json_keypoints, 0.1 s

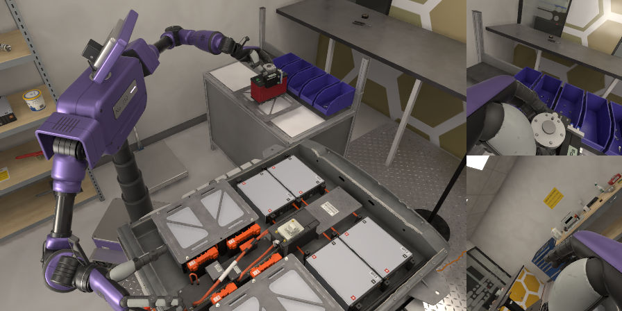R 644 -833 456, 85 53 -5, 53 -84 7, 168, tips 26 -19 216, 37 182 218, 7 183 219, -22 184 213, -49 181 180. L 770 742 293, 71 -17 -69, -14 -99 10, 56, tips 16 -45 217, 41 -126 219, 10 -128 220, -18 -75 98, -39 -73 89. Camera 979 -1303 1451, -17 71 -68, 98 19 -4
{"right": {"points": [542.4, -896.5, 462.6, 594.1, -753.7, 449.3, 694.0, -912.3, 463.3], "thumb": [26.2, -18.5, 216.2], "index": [36.9, 182.4, 218.3], "middle": [7.0, 183.2, 219.3], "ring": [-21.9, 183.9, 212.8], "little": [-49.1, 180.8, 180.0]}, "left": {"points": [684.6, 762.1, 375.1, 764.4, 704.8, 296.5, 774.9, 779.3, 289.2], "thumb": [15.9, -45.3, 216.7], "index": [40.5, -126.0, 219.5], "middle": [10.1, -128.1, 219.6], "ring": [-17.8, -75.3, 98.2], "little": [-38.8, -73.5, 88.8]}}

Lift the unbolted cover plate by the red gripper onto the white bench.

{"right": {"points": [540.4, -898.5, 461.6, 592.2, -755.8, 448.8, 692.0, -914.5, 462.6], "thumb": [26.1, -18.5, 216.2], "index": [36.9, 182.3, 218.3], "middle": [6.9, 183.1, 219.3], "ring": [-22.0, 183.8, 212.8], "little": [-49.1, 180.7, 180.0]}, "left": {"points": [680.2, 761.9, 388.3, 761.3, 713.3, 308.5, 769.0, 773.2, 302.9], "thumb": [28.4, -71.9, 210.4], "index": [40.3, -114.6, 216.9], "middle": [10.5, -114.0, 215.1], "ring": [-18.2, -75.0, 97.9], "little": [-37.8, -73.1, 88.9]}}
